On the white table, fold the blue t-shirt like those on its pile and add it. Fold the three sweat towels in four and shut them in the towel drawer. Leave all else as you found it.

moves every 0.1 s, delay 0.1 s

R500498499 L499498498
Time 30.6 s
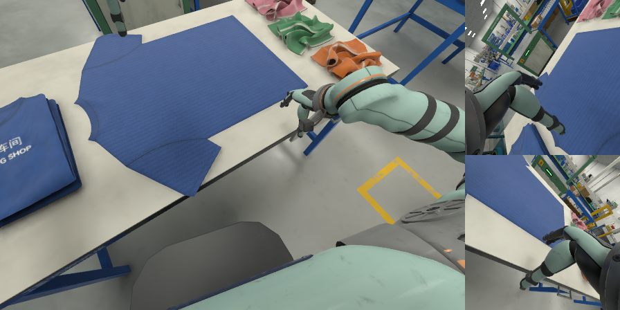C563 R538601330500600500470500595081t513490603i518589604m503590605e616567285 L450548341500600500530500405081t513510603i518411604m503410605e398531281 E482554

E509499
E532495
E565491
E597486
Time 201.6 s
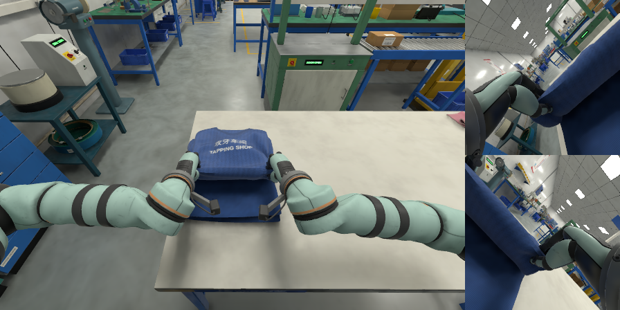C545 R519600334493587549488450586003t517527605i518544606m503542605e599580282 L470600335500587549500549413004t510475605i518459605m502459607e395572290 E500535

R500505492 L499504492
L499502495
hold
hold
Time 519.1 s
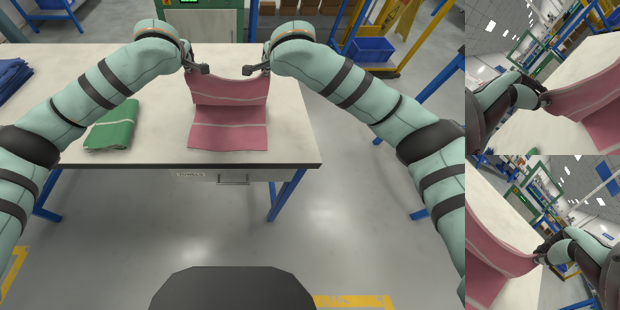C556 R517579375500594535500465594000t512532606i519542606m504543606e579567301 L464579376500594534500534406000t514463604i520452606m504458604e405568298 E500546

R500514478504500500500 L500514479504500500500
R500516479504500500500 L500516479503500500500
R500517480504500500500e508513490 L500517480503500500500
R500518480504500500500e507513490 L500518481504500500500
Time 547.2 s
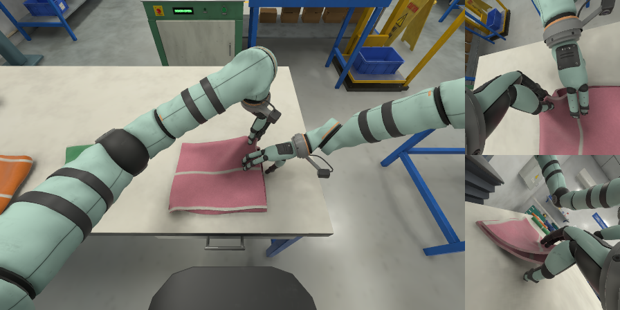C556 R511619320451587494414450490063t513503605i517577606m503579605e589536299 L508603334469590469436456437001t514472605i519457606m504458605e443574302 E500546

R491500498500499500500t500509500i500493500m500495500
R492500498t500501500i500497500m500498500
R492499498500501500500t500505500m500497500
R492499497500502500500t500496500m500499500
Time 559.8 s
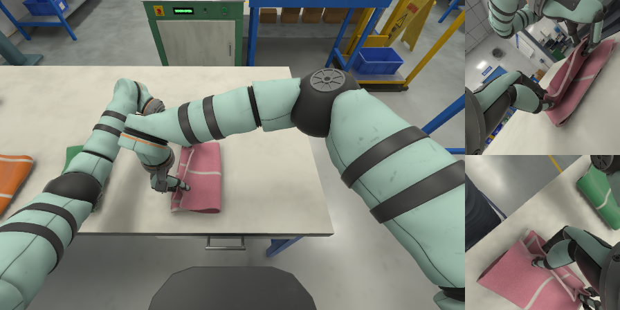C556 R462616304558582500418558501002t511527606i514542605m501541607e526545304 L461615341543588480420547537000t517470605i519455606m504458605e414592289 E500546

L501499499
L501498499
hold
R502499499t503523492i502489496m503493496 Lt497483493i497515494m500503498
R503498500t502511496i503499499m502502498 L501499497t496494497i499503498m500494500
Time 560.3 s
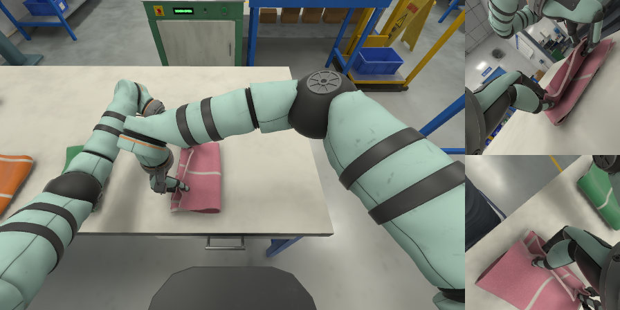C556 R461617304558582500418558501002t511527606i514542605m501541607e525546303 L461616341543588480420547537000t517470605i519455606m504458605e414592290 E500546

R504497500t502495499i502515501m501519501 L502499496t495509499i499488500m500486500
R505497499t501486499i502521501m500519500 L503498497t496517500i499484499m500477501
R505497499t500484499i501523499m501517499 L504497497t496519499i499480498m500481500
R504497499t500488499i501514499m501511498 L504497497t499513500i499486499
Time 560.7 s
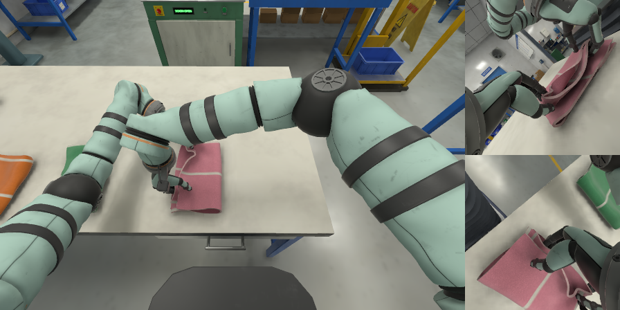C556 R463616304557582500418557501024t513521605i517556606m503558607e526545304 L461616340543588480420547537024t513479605i518444606m503442606e414593289 E500546

R504497499t500495499i501506499m500506499 L504497497t500505500i500493500
R504497499t500499500i500501500 L504497497i500499500m500499500
R504497499 L503497498t500499500
R504498499 L503497498
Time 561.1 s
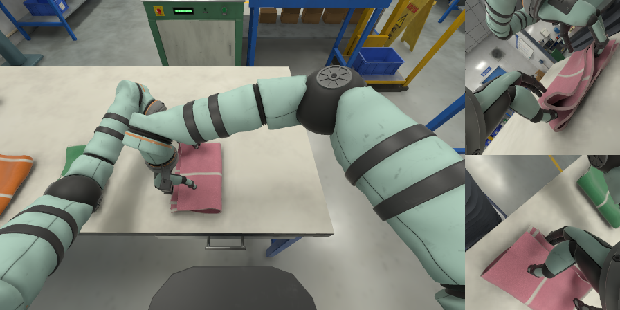C556 R464615304557582500418557501041t513513604i518566605m503565605e528545304 L463616339542588480420547537041t513488605i518434605m503434605e414593288 E500546

R504498499 L504497498
R504497499 L504497497
hold
R499497499 L499497499
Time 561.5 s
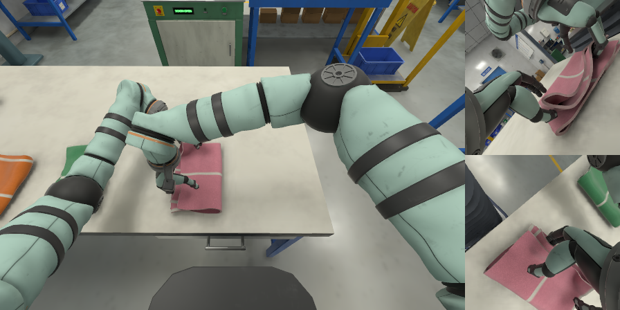C556 R465615304557582500418557501040t513513605i518566605m503565605e529544305 L464615339542588480420547537040t513487604i518435605m503434605e415594288 E500546

R495498499 L496497500
R493498499 L494498500
R493498499 L493498500
R493499499 L493498500
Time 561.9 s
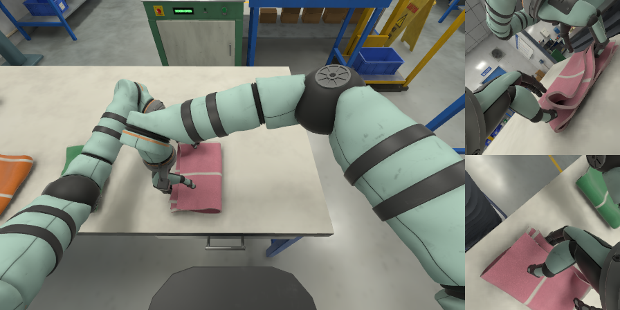C556 R462615304558582500418558500040t513513605i518566605m503565605e526545304 L461615339543588480420547537040t513487604i518435605m503434605e413593288 E500546

R494499499 L493498500
R493499499 L493498501
R493498499 L493498501
R493498499 L493498500
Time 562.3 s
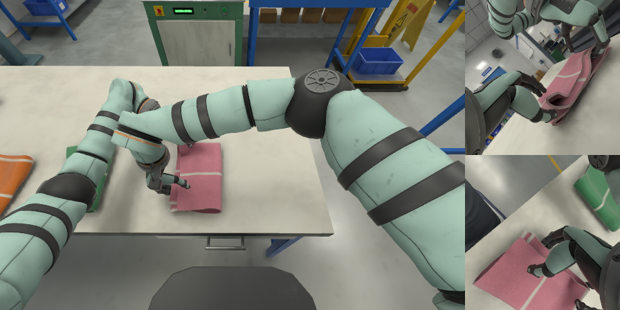C556 R459615304558582500418558501040t513513605i518566605m503565605e524545303 L458615340543588480420547537040t513487604i518435605m503434605e412592289 E500546

R493499499 L493499500
R493499499 L493499500
R494499499 L493498500
R494499499 L493498501
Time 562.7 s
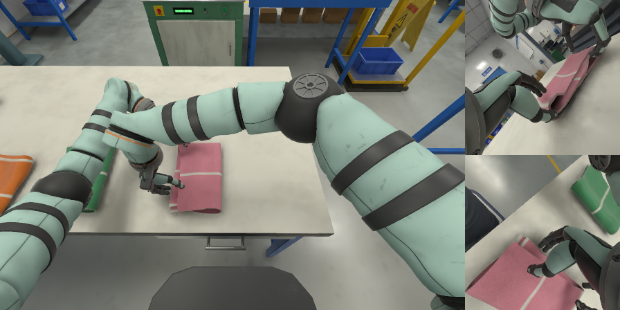C556 R456615304558582500418558501040t513513605i518566605m503565605e520546301 L454615341543588480420547537040t513487604i518435605m503434605e410590289 E500546

R495498499 L495498501
R497498499 L498498499
hold
hold
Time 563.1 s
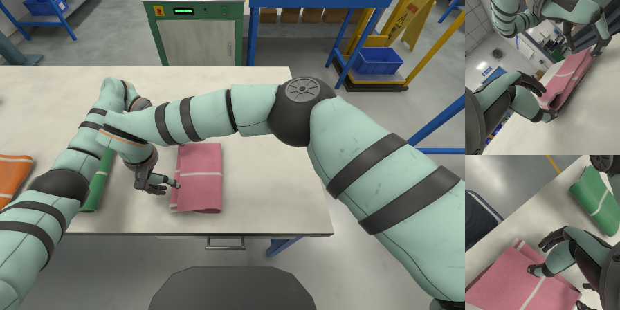C556 R454615304557582500418557500040t513513605i518566605m503565605e518546300 L452615341543588480420547537040t513487604i518435605m503434605e410589289 E500546

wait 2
R502499499 L502498499
R503499499 L503498499
R503498499
hold
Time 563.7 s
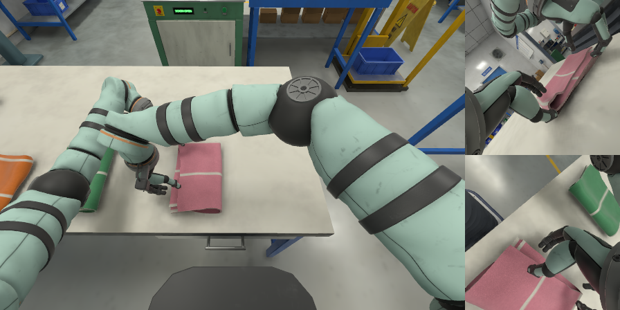C556 R454615304557582500418557501040t513513605i518566605m503565605e518546300 L453615341543588480420547537040t513487604i518435605m503434605e410589290 E500546

hold
R501497499t500501500m500499500 L500498499
R501491499t500502500i500498500m500498500 L496494500
R502484499t500506500i500497500 L492490500
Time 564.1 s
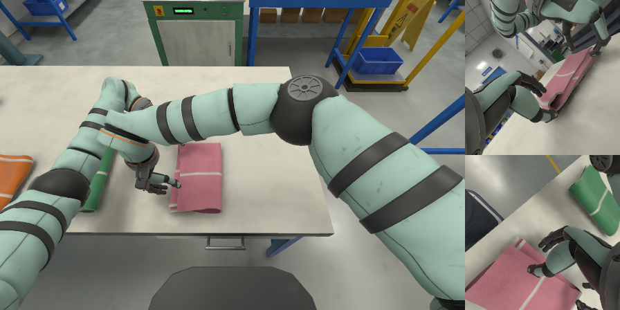C556 R454614304557582500418557501040t513513605i518566605m503565605e518546300 L452614341543588480420547537040t513487604i518435605m503434605e410589290 E500546

R506476499500500504500t500502500i500498500m500498500 L493484499501496501500
R512471499500500509500t500502500 L496478498501492503500
R524468500500500512500t500508498i500495499m500496499 L499474497501490504500e490504492
R535467502500500514500t500502500i500499500m500499500 L500472496501488505500e490504491
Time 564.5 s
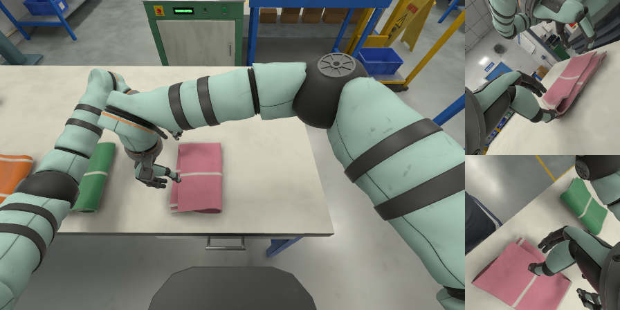C556 R458604304550587501413550501034t513516605i518563605m503563605e526540303 L450607342541590484416544531040t513487604i518435605m503434605e406588288 E500546

R541473503499500515500t500507499i500496500m500498500 L500474496501487505500
R541479503499501514500t500497501i500500501m500500501 L500477496502487504500
R538485503500502513500 L500481495501486504500
R536489504501502513500i500501500 L499483495499485503500
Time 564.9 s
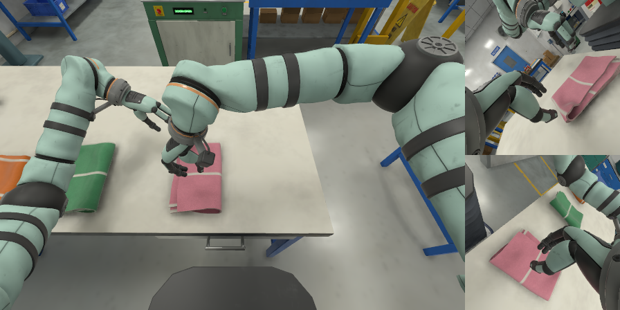C556 R474593306528596501404528501028t513521604i517560605m503561606e553538308 L448597341536593495408536514040t513487604i518435605m503434605e400590283 E500546

R535491505501503513500 L499486495498485503500
R536492505500503513500 L501487494499485503500
R536492505500503513500 L501487493499485503500
R536493506501503513500m500500499 L501487493499485503500e495503493
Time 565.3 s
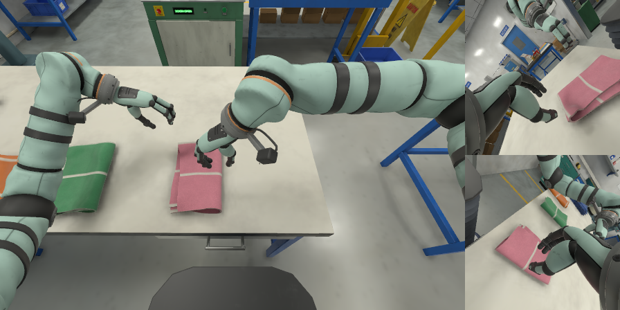C556 R489590308508600502400508506031t513518605i518561605m503561606e578543304 L448591339532595501406532491040t513487604i518435605m503434605e395592279 E500546

R536494506501503513500 L501488493499485504500e496503494
R535495506501503513500 L501490493499485504500
R535495506501503513500 L500490493499486503500
R535496505501503513500e537507464 L500491492499485503500
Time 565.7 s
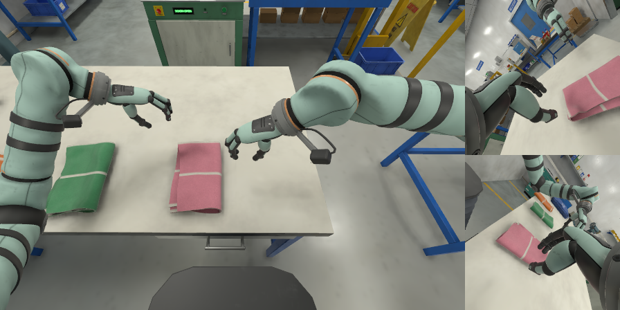C556 R503587312487599504401487511031t513518605i518561605m503561605e600549292 L448586336525597506409526468040t513487604i518435605m503434605e392592275 E500546

R534497504501502513500e533505463 L500492492499485504500
R533498504501502513500 L500492492499485504500
R532499503501503514500 L500493493499485503500
R531499501501504513500 L500493493499486503500
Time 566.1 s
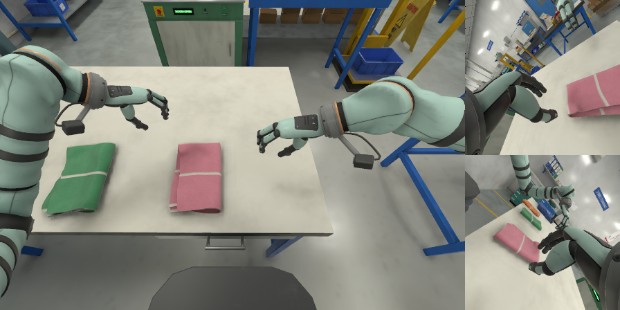C555 R518586314467594507407467514031t513518605i518561605m503561605e616552275 L447584334517598510418520447040t513487604i518435605m503434605e388591273 E500546

R531499500501508509500 L499494493499487503500e494494500
R529500499501511505500 L498494493498488502500e495494500
R528500497501513503500 L497494493498488501500e494492500
R528499497502515502500 L497494494498489501500e494491500
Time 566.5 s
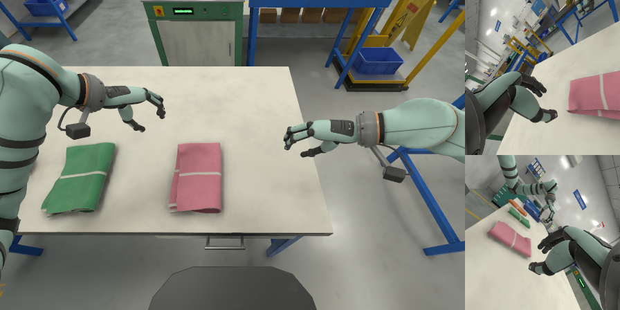C555 R531586314457589514414455525031t513518605i518561605m503561605e624552259 L447581331512599511430516431040t513487604i518435605m503434605e384588272 E500546

R527500497502516502500 L497495493498489501500e494491500
R527500497501516502500 L496494494498489501500
R527500497501515501500 L496495494498490501500
R525500496502514501500 L496495494498491501500
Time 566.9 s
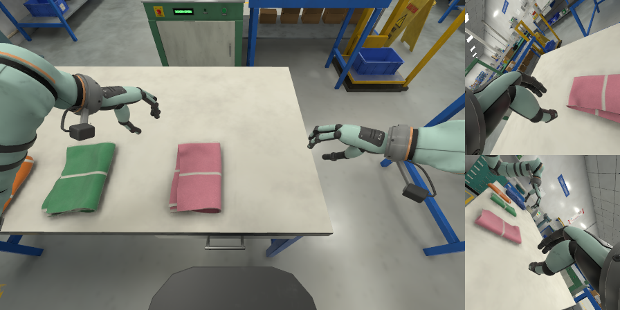C555 R544586314459588526424452544031t513518605i518561605m503561605e628541245 L445580329509599509442513419040t513487604i518435605m503434605e381583271 E500546

R523500496501513501500 L496495495498491501500
R521501495501512501500 L496496494498491501500
R522501495501513501500 L495496494498491501500
R524500494501515501500 L494495494498490501500
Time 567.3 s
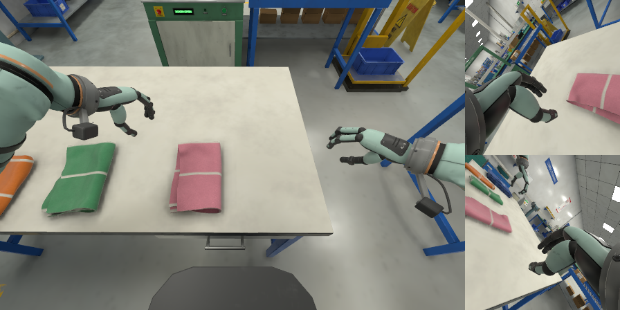C555 R554587313464586536435450557031t513518605i518561605m503561605e628535234 L443578327506600507455509411040t513487604i518435605m503434605e377578271 E500546

R525500493502515501500 L494496494498489501500e495489500
R525501493502515501500 L493496493498489501500
R526502494502516501500 L493496493498489501500
R525502493502516501500 L493497494498489501500
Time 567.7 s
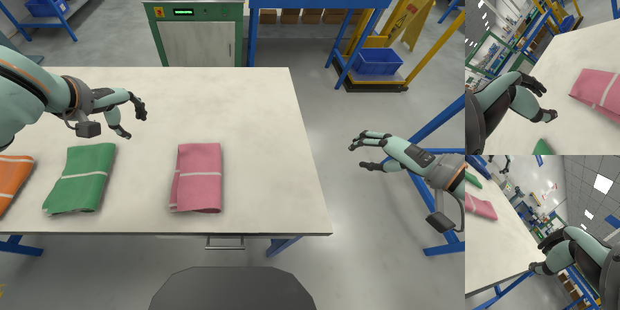C555 R565588311472585545451447569031t513518605i518561605m503561605e628534223 L441577324503600505470506405040t513487604i518435605m503434605e374572271 E500546

R525502493501516501500 L492497494498489501500
R524503492501516502500e498507478 L492496493498489501500
R522503492502515502500e498513478 L492497493498489501500
R520503492501514501500e498513480 L493498493498490501500
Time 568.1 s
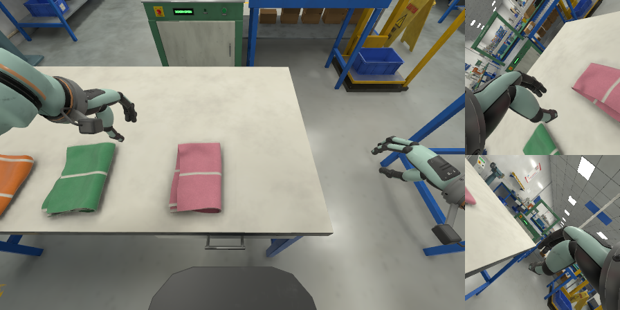C555 R577589309481583553471444577031t513518605i518561605m503561605e627535212 L437576321501600502487502401040t513487604i518435605m503434605e371564270 E500546

R517503492501512500500 L493498495498492501500
R513503494501509500500 L495498496499494500500
R508501496500506501500 L496498497499496500500
R504500497500503501500e499505495
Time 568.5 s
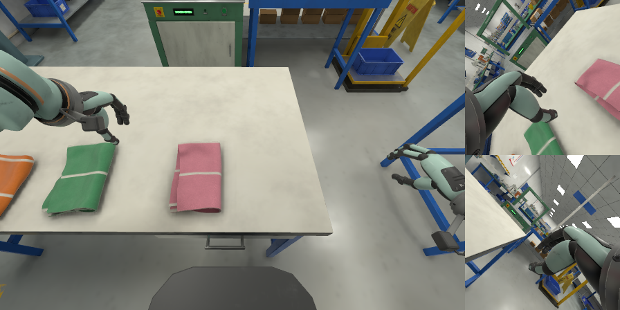C555 R584591306490582557485443581031t513518605i518561605m503561605e626540204 L434576320500600500499500400040t513487604i518435605m503434605e369558269 E500546

Re499506498 L499499499500499500500
hold
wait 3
R499498499
R498498499 L499499499
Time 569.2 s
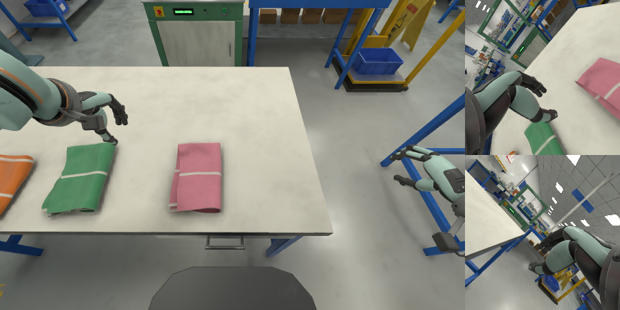C555 R585592306490582557486442581031t513518605i518561605m503561605e626541203 L434576320500600500500500400040t513487604i518435605m503434605e369557269 E500546

hold
hold
hold
B499503502
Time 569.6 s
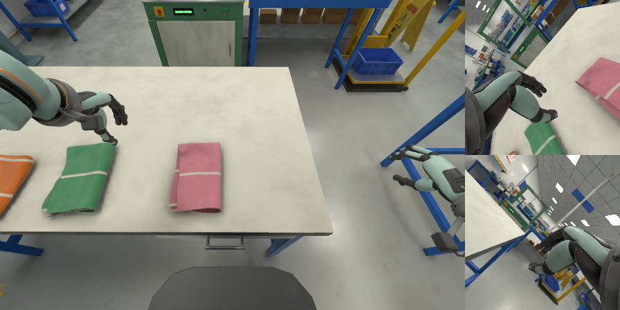C555 R584592306490582557486442581031t513518605i518561605m503561605e626541203 L434576320500600500500500400040t513487604i518435605m503434605e369557269 E500546

B496510506
B493519512
B489527518
B485535523
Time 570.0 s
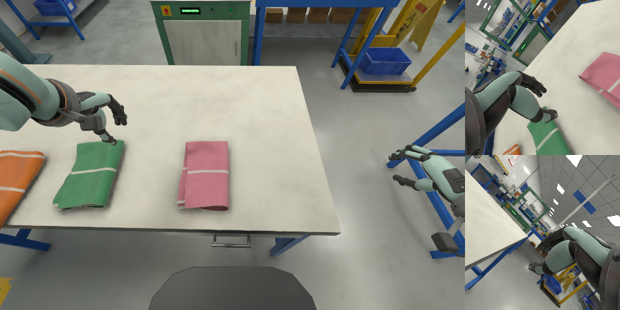C555 R583592306489582557486442581031t513518605i518561605m503561605e626541202 L433576319500600500500500400040t513487604i518435605m503434605e369557269 E500546

B482543528
B480549532
B478554535
B476558538
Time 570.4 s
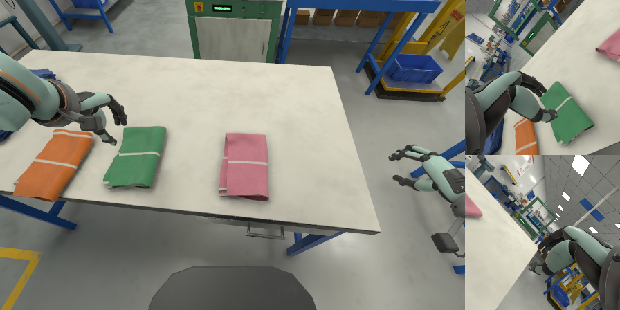C555 R584592306490582557486442581031t513518605i518561605m503561605e628541202 L434576319500600500500500400040t513487604i518435605m503434605e372557271 E500546

B474560540
B474561540
B474561540
B474560540
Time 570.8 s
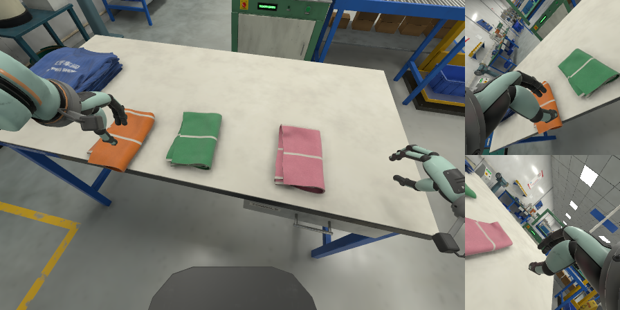C555 R584591306490582557486442581031t513518605i518561605m503561605e629541202 L434576319500600500500500400040t513487604i518435605m503434605e374557272 E500546

B476557538
B478553535
R502499500 B480548531
B483542527
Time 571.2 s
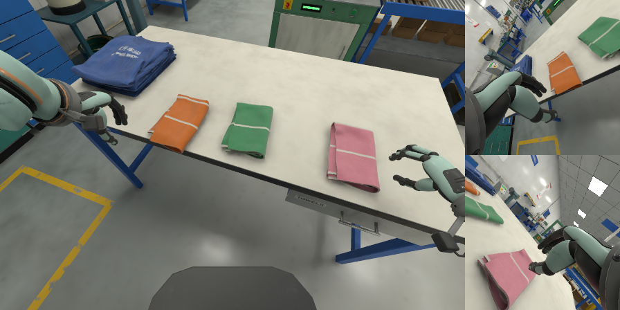C555 R584591306490582557486443581031t513518605i518561605m503561605e629541202 L434576320501600500500500400040t513487604i518435605m503434605e373557271 E500546

B486534522
B489526517
B493518512
B497509506
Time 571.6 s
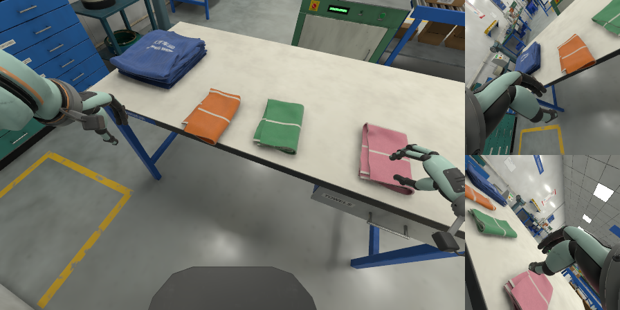C555 R585591306490582557486442581031t513518605i518561605m503561605e628541203 L435576320501600500500500400040t513487604i518435605m503434605e372558270 E500546

hold
hold
hold
hold
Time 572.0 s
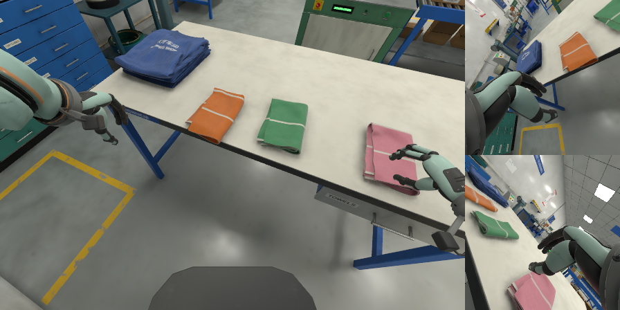C555 R584592306490582557486443581031t513518605i518561605m503561605e626541203 L434576320500600500500500400040t513487604i518435605m503434605e369557269 E500546

hold
hold
hold
hold
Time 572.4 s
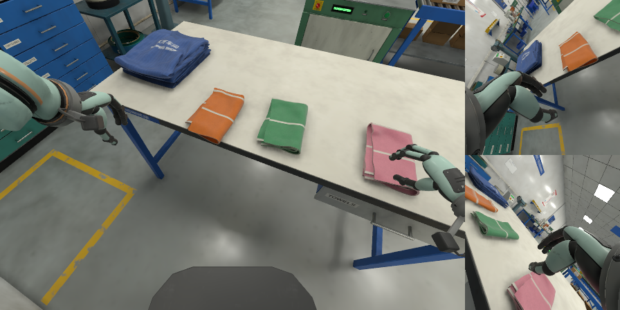C555 R584591306490582557486442581031t513518605i518561605m503561605e626541203 L434576320500600500500500400040t513487604i518435605m503434605e369557269 E500546

E497500
E480502
E450504
E416506
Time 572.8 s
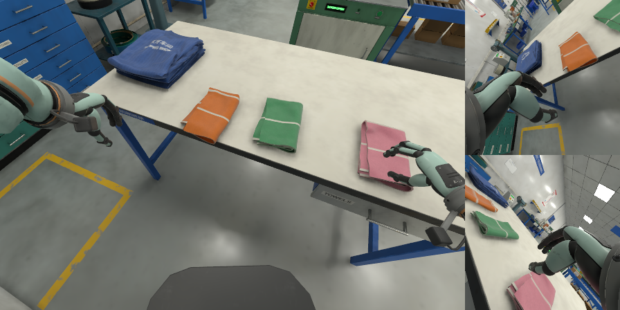C556 R581591310487582556482442580031t513518605i518561605m503561605e627541209 L430576317500600500505500400040t513487604i518435605m503434605e367557263 E497546

E391507
E381508
E389507
E413506
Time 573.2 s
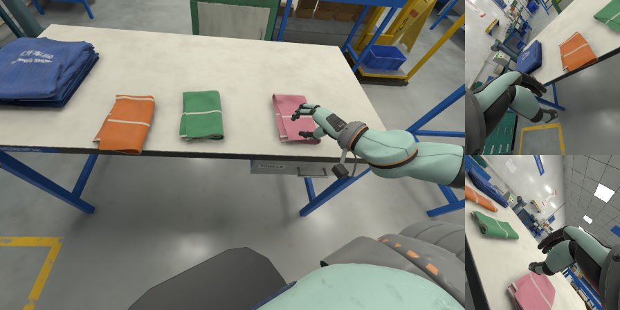C556 R531592343461582543445442561031t513518605i518561605m503561605e621542278 L397577275500600500553500415040t513487604i518435605m503434605e369558197 E467548

E448504
hold
hold
hold
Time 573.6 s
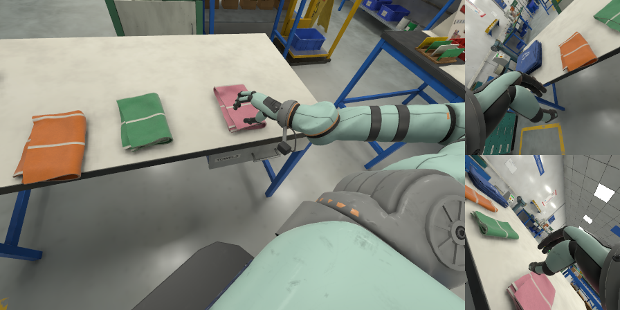C555 R511592348454582535435442550031t513518605i518561605m503561605e611542300 L391577257500600500567500426040t513487604i518435605m503434605e377558176 E457549

hold
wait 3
R501502498499499499500
R503508496498498498500e500503500
R505517492495495496500e500506499
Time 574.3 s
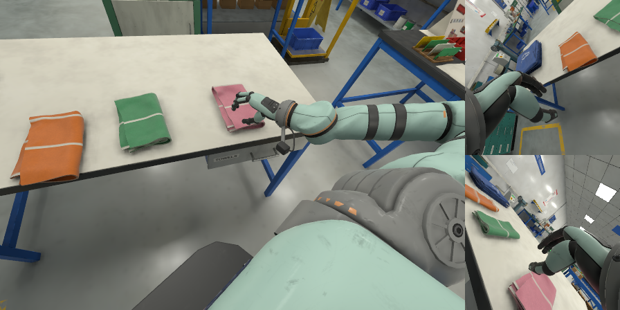C555 R511594348455583534434444550031t513518605i518561605m503561605e611542301 L391577257500600500568500426040t513487604i518435605m503434605e378558175 E457549

R506524487493492495500e501508498
R507529482491490495500e502510497
R507532477490487497500e501511498
R506531473490485501500
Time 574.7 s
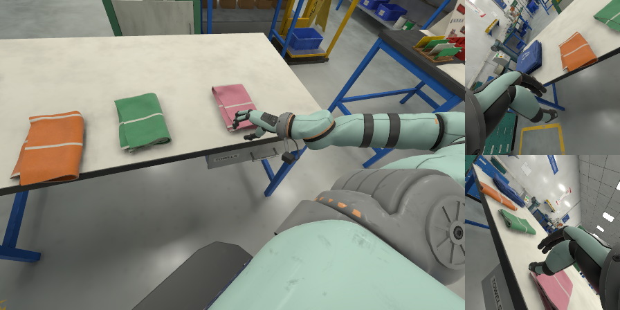C555 R514606341457589518424454546031t513518605i518561605m503561605e612546299 L391577257500600500568500426040t513487604i518435605m503434605e378558175 E457549

R504528469490483506500e502516496
R502522468491484512500e500518497
R500514472495487518500e499518499
R500507479499493523500e499520500
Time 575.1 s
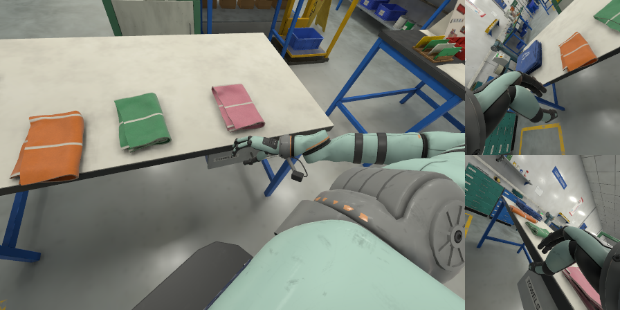C555 R514617327444583495421448534031t513518605i517561605m503561605e613554297 L391577257500600500568500426040t513487604i518435605m503434605e377558175 E457549

R501502487502500526500e498521497
R505501497505508527500e497524497
R511503507508517525500e495525498
R518508515510525520500e494524499
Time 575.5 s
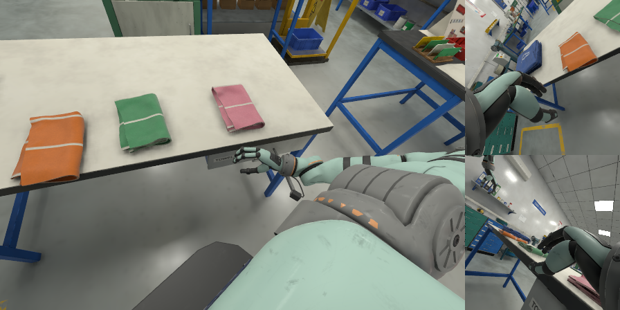C555 R515619324416554503450420533031t513518605i517561605m503561605e612564295 L391577257500600500568500426040t513487604i518435605m503434605e377558175 E457549

R524514519510531513500e494522499
R531521520508534506500e494521498
R536526518507536500500e493521498
R538529514505535495500e493519498
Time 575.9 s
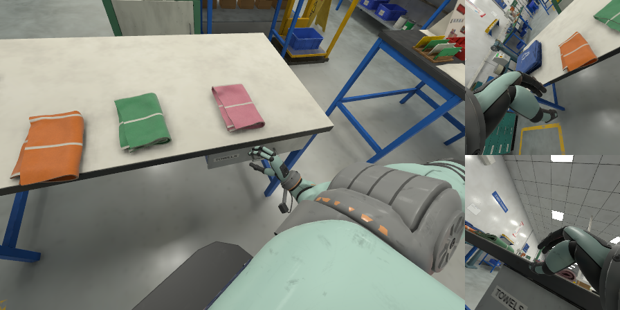C555 R527626334421537550482409537031t513518605i517561605m503561605e610573294 L391577257500600500568500426040t513487604i518435605m503434605e378558175 E457549

R538530509502531491500e494515499
R535529504500527489500e494514499
R530524501499523488500e495511499
R524518499499517490500e496508500
